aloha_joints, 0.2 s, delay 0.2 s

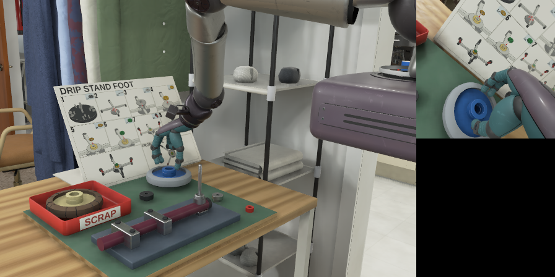R joints -22 85 -45 77 -52 -37 83, 688 -18 75, 4 0 -100, 99 15 4, 51, tips 15 14 124, 24 80 125, 6 80 125, -10 40 66, -21 40 59. Torso joints 886. Camera -183 664 447, 70 -66 -26, -68 -73 3
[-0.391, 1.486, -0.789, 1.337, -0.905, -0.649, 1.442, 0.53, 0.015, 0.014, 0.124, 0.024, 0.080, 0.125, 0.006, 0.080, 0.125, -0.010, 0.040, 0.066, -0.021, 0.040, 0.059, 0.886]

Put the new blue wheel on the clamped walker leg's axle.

[-0.382, 1.535, -0.790, 1.304, -0.862, -0.653, 1.427, 0.39, 0.015, 0.020, 0.124, 0.024, 0.072, 0.125, 0.006, 0.072, 0.125, -0.010, 0.040, 0.065, -0.021, 0.040, 0.059, 0.887]
